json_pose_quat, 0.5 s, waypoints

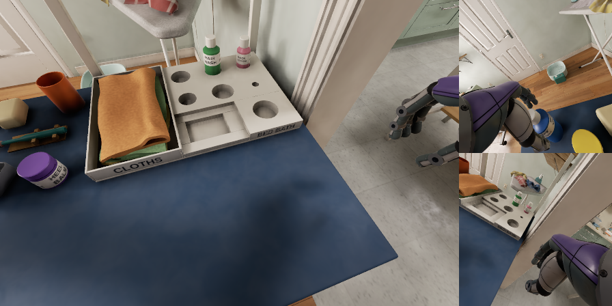R 405 -228 122, 0 0 -100, 94 35 0, 34, tips 15 22 124, 21 71 126, 4 71 125, -12 72 122. L 417 691 100, 0 0 -100, -72 -70 0, 70, tips 15 -4 125, 24 -90 126, 7 -89 125, -10 -40 66. Base. Head 8 56. Camera 198 10 355, 55 8 -83, 14 -99 0
{"right": {"position": [0.405, -0.228, 0.122], "rotation": [0.000, -0.570, -0.822, -0.001], "gripper": 0.034, "thumb": [0.015, 0.022, 0.124], "index": [0.021, 0.071, 0.126], "middle": [0.004, 0.071, 0.125], "ring": [-0.012, 0.072, 0.122]}, "left": {"position": [0.417, 0.691, 0.100], "rotation": [0.001, 0.921, -0.389, -0.001], "gripper": 0.070, "thumb": [0.015, -0.004, 0.125], "index": [0.024, -0.090, 0.126], "middle": [0.007, -0.089, 0.125], "ring": [-0.010, -0.040, 0.066]}, "base": [0.000, 0.000, 0.000], "head": [0.138, 0.978]}

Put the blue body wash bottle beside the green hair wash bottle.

{"right": {"thumb": [0.015, 0.022, 0.125], "middle": [0.004, 0.072, 0.126], "ring": [-0.012, 0.071, 0.122]}, "left": {"position": [0.417, 0.691, 0.090], "rotation": [0.000, 0.921, -0.390, -0.001], "gripper": 0.065, "thumb": [0.015, -0.008, 0.125], "index": [0.024, -0.086, 0.126], "middle": [0.007, -0.084, 0.125], "ring": [-0.010, -0.041, 0.065]}, "head": [0.138, 0.975]}
